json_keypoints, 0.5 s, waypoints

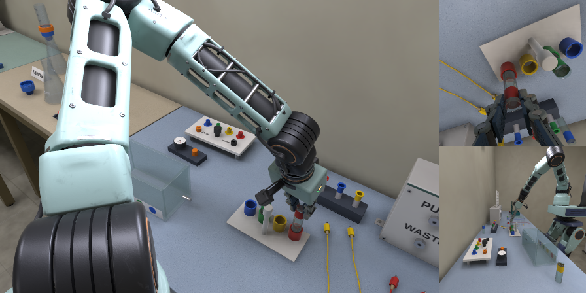R 482 -50 875, 39 -4 -92, 11 99 0, 23. Base. Camera -39 -191 1443, 64 46 -62, 60 -80 2
{"arm": {"points": [435.5, -45.4, 985.6, 479.6, -71.2, 875.0, 484.1, -28.8, 875.1]}, "base": [0.0, 0.0, 0.000]}

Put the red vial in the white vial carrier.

{"arm": {"points": [435.5, -45.5, 974.7, 479.8, -69.2, 864.1, 483.9, -30.8, 864.2]}, "base": [-0.1, 0.3, 0.000]}
